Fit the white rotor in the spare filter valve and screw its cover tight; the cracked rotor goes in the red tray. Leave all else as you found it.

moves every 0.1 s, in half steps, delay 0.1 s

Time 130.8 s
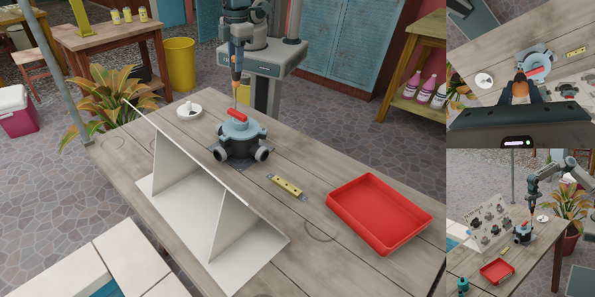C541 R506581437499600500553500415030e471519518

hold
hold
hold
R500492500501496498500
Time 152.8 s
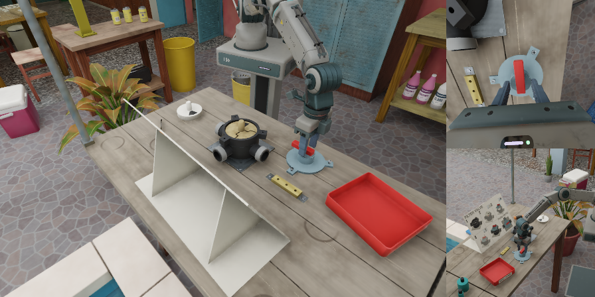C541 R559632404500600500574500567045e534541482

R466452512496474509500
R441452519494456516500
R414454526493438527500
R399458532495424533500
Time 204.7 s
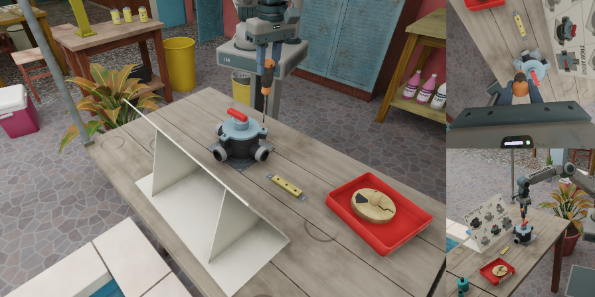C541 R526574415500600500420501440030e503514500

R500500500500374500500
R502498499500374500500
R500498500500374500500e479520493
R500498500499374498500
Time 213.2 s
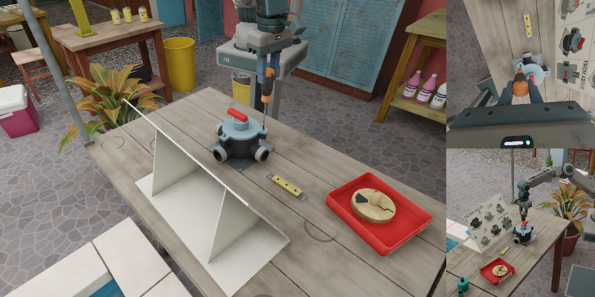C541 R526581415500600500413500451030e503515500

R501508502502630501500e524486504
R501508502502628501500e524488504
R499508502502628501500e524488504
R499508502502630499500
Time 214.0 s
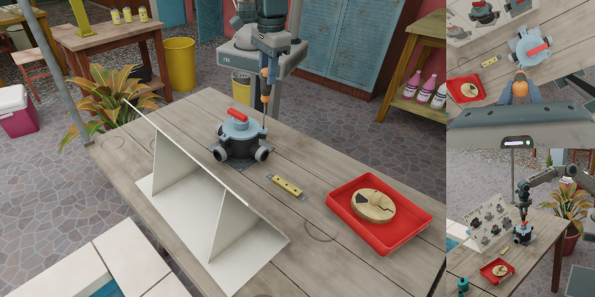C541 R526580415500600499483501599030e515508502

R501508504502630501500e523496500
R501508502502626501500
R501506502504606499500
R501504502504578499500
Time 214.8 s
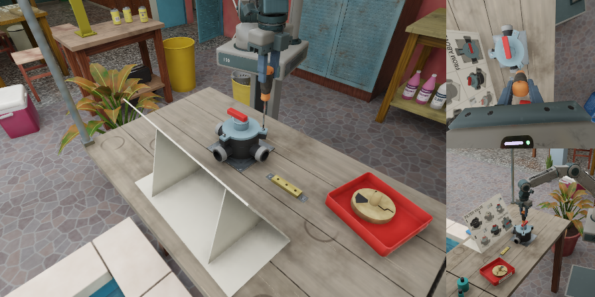C541 R526579416500600500574500567030e520507503

R498480501500376500500
R498492501500372500500e470506498
R500498500499372498500e470510496
R499500498499374498500
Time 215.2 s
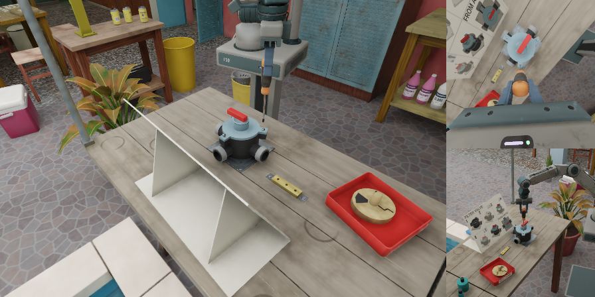C541 R526574416500600500503500600030e516507503

R501500498499374498500
R502498499500374500500
R499500498500374500500
R498500501500372500500e472514495
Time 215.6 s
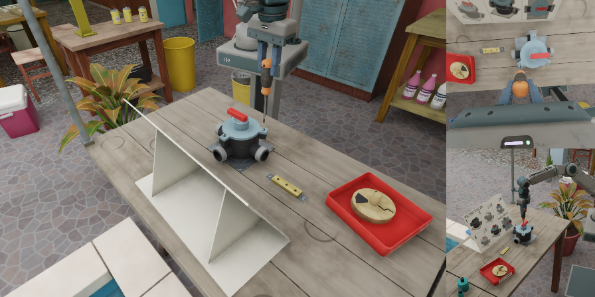C541 R526574415500600500417500556030e510510502

R500500500499372498500
R500498500499372498500
R502498499500374500500
R504498501500374500500
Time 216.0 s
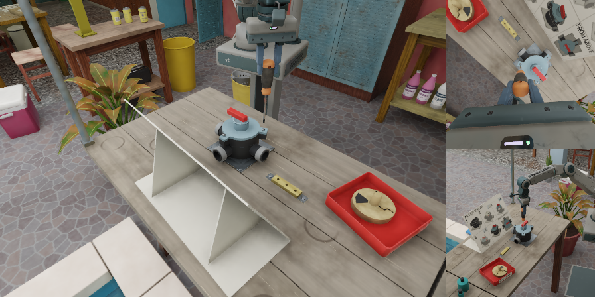C541 R526575415501600500402501481030e506513501

R502498499500374500500e478520494
R500500500500372500500
R500500500499372498500
R502500501499372498500
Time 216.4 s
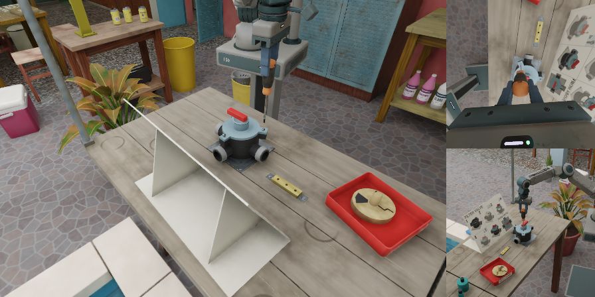C541 R526575415500600500453500412030e502516499

R501498504500374500500
R501498502500384500500e482518495
R501500502500424500500
R500500500499468498500
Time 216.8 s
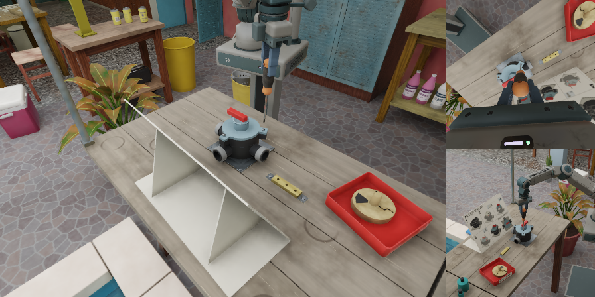C541 R527575415500600501537501407030e499519498

R500498500500492500500
hold
hold
hold
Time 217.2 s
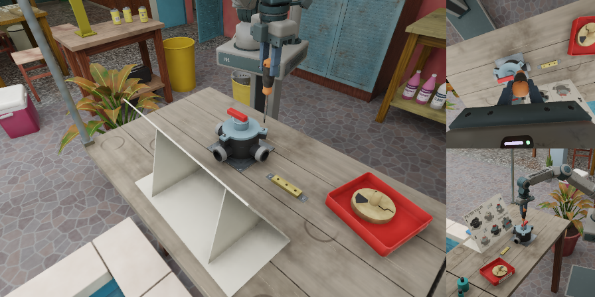C541 R527575415500600501551501414030e498520498

R498512501499472498500
R496524501499446498500
R496528499500444500500
R498520501498464501500
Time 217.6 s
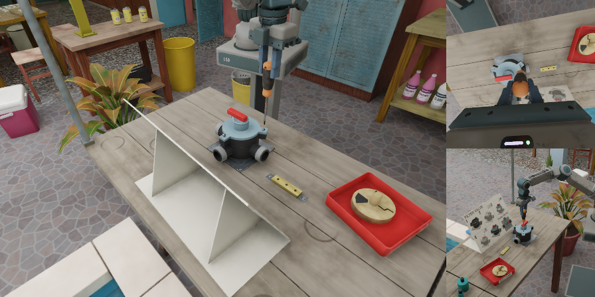C541 R526577415501600501566500425030e497521498

R502516501500496500500
R500514500500528500500
R499510498500568500500
R500510500500602500500e509490504
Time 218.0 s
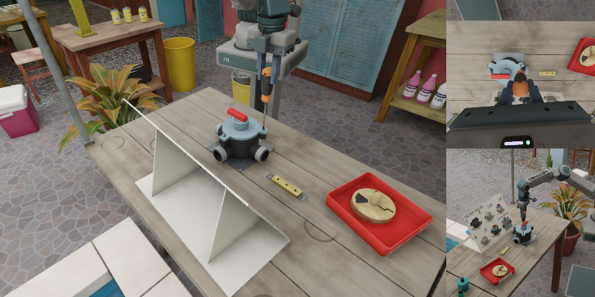C541 R526581415500600500571500429030e496522498

R500508500501620502500e514488504
R498508499502626499500e516486504
R498508499502628499500e518484503
R498508501502630501500e520482505
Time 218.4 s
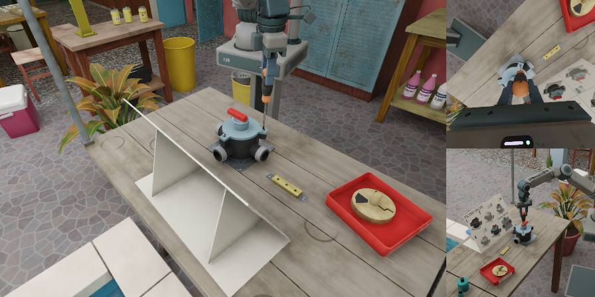C541 R526581415501600500490500400030e499519499

R500508500501630502500e522482504
R498508501501630502500e522484504
R498508501502628501500
R498508501502628501500
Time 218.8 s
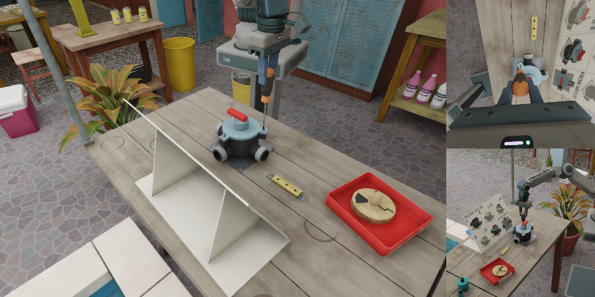C541 R526581415501600500416500446030e504515500

R498508501502628501500
R499508502501630502500
R499508502502630501500e521488502
R498508501502630501500e521490500
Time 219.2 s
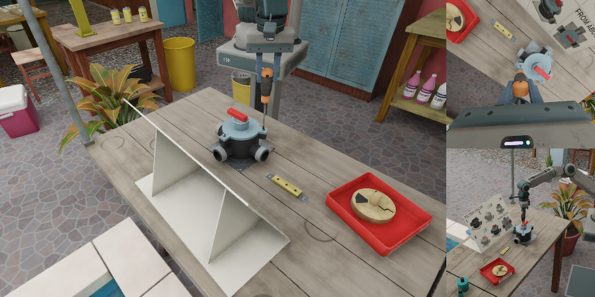C541 R526581415501600500405501531030e509511501

R498508501502628501500e523492500
R499508502502628501500
R501508502502628501500
R501508502502630501500
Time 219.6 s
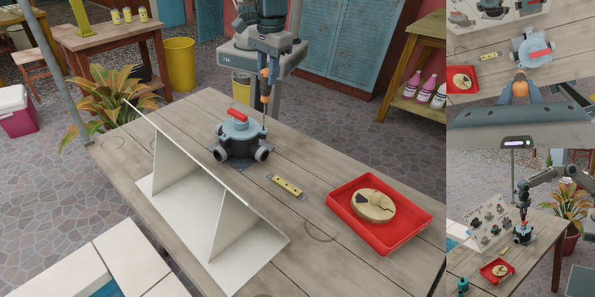C541 R526581415501600500455501589030e512510501

R501508502502630501500
R501508502502628501500
R500506500502626501500e524498497
R500504500502612501500
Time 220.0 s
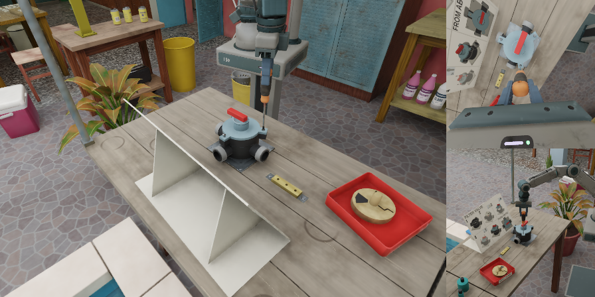C541 R526581415501600499551500586030e519507502

R498490501502556501500
R499476502502490501500
R499464502501430502500
R499468502500394500500
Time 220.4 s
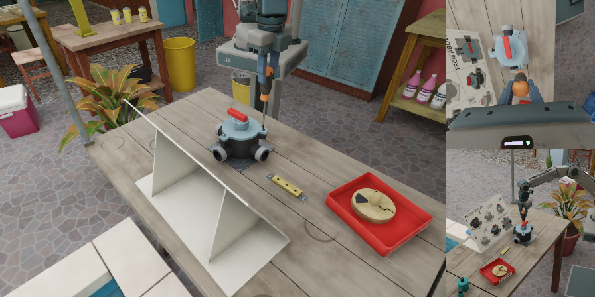C541 R526578415500600501570500571030e520507502

R498480501499376498500
R499492498501372498500e472510497
R499498498499374498500e470510496
R498500501499374498500
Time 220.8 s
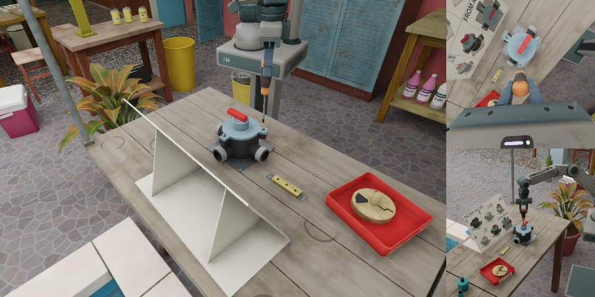C541 R526575415500600501492499600030e515508502

R498498501500374500500
R500500500500372500500
R502500499500372500500
R500500500499372498500e472514495
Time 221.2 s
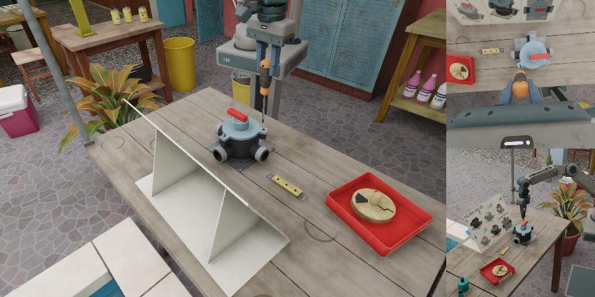C541 R526575415500600500417500556030e511510502

R500498500499374498500
R499498498500374500500
R502498499500374500500
R502500501500384500500
